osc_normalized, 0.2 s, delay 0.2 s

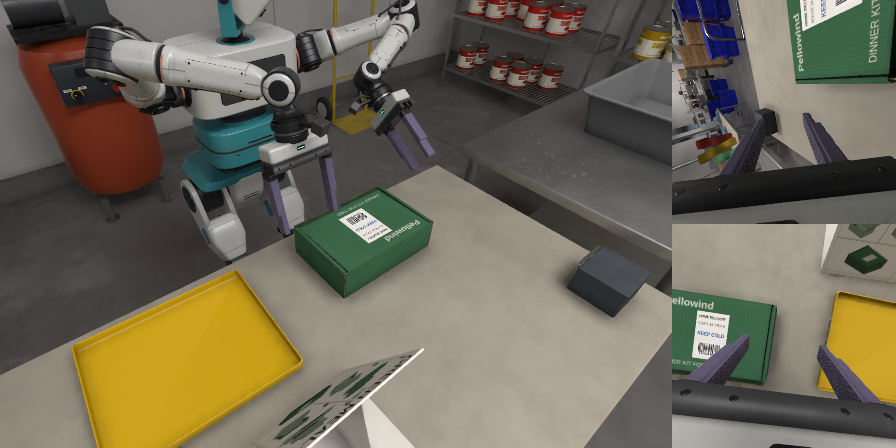R 573 -145 208, 26 0 -97, -1 -100 0, 110. L 562 216 201, 83 -1 -56, -56 0 -83, 60. Base. Camera 1097 -516 734, -58 49 -65, 64 77 1

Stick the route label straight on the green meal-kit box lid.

[0.003, -0.001, 0.002, 0.003, 0.002, 0.003, -0.72, 0.000, 0.000, 0.000, 0.000, 0.000, 0.000, 0.06, 0.000, 0.000, 0.000]
